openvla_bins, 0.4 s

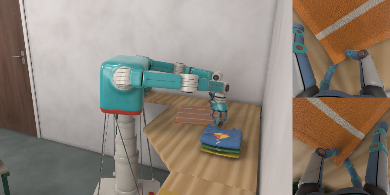R 437 146 1446, 0 96 27, 92 10 -38, 15, tips 0 -16 122, 90 0 114, 0 13 122, -91 0 113. L 501 59 1749, 0 96 28, -100 1 -4, 24, tips 0 19 124, 92 0 111, 0 -19 123, -95 0 110. Base. Camera 564, 0 -96 -28

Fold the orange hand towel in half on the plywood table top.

132 128 127 128 128 128 73 128 122 128 129 128 127 128 133 127 127 128 127 132 127 127 128 128 128 72 128 132 128 129 128 128 128 124 128 127 128 127 128 128 128
